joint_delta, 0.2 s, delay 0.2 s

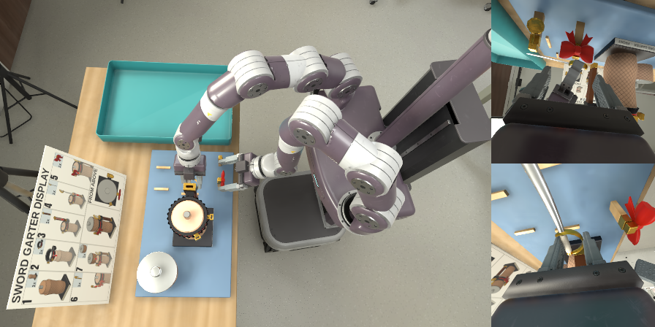R joints -12 56 4 87 -141 -31 79, 525 -12 879, 5 34 -94, -99 17 1, 37. L joints -43 29 34 121 33 -57 2, 421 -11 930, 79 -13 -60, 16 99 0, 80. Torso joints 734. Base. Camera 464 315 1942, -11 -33 -94, -99 16 6

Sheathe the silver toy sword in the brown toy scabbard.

R588380509568638377340463 L500500500500500501500500 B500500500
